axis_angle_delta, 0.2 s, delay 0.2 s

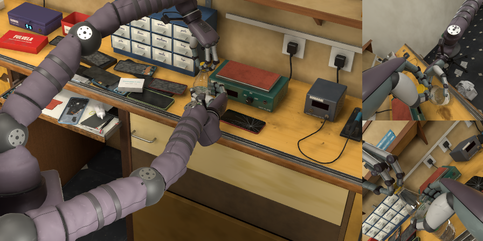R 695 438 123, -22 97 -12, 98 22 -1, 53, tips 19 9 140, 21 78 141, 4 77 141, -12 77 136, -28 72 121. L 690 437 216, -1 0 -100, -53 85 0, 12, tips 13 -29 138, 22 -48 136, 7 -64 141, -9 -37 57, -23 -36 52. Camera 175 -1167 1273, 21 77 -61, 96 -26 1

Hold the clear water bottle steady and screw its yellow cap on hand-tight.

right position: -0.3 0.1 -0.1; rotation: -0.01 -0.78 0.63 0.8; gripper: 3.9; thumb: -1.0 2.5 -0.5; index: -0.1 -2.1 -0.4; middle: 0.1 -1.1 -0.3; ring: 0.1 -0.4 -0.1; little: 0.0 0.0 0.0
left position: 0.3 0.0 0.1; rotation: 0.01 0.00 1.00 18.4; gripper: 2.8; thumb: 0.0 1.0 0.0; index: 0.1 -1.3 0.2; middle: 0.0 -0.9 -0.1; ring: 0.0 0.2 0.3; little: 0.0 0.1 0.2
